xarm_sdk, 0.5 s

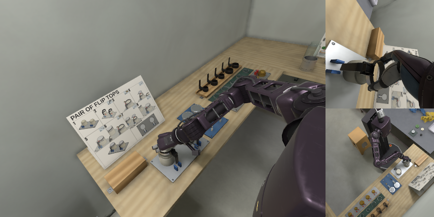R 473 -109 913, 40 -31 -86, 62 79 0, 64, tips 12 0 105, 20 77 106, 5 77 106, -8 35 47, -18 35 42. Base. Camera 165 205 1512, 51 -56 -65, -80 -59 -12
arm.set_servo_cartesian([473.2, -109.5, 912.5, 179.9, 30.4, 141.7])
arm.set_gripper_position(671)
arm.move_thumb(12.2, 0.3, 105.3)
arm.move_index(20.0, 76.5, 105.9)
arm.move_middle(5.0, 76.6, 105.5)
arm.move_ring(-8.5, 35.1, 47.1)
arm.move_little(-18.3, 35.2, 42.4)
base.move(0.0, 0.0, 0.0)

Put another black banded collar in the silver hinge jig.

arm.set_servo_cartesian([473.9, -109.7, 901.7, 179.6, 29.0, 142.5])
arm.set_gripper_position(513)
arm.move_thumb(14.7, 38.1, 100.8)
arm.move_index(18.6, 58.2, 105.7)
arm.move_middle(4.4, 56.2, 101.6)
arm.move_ring(-8.7, 34.8, 47.5)
arm.move_little(-18.1, 35.2, 42.3)
base.move(-0.2, 0.0, 0.0)
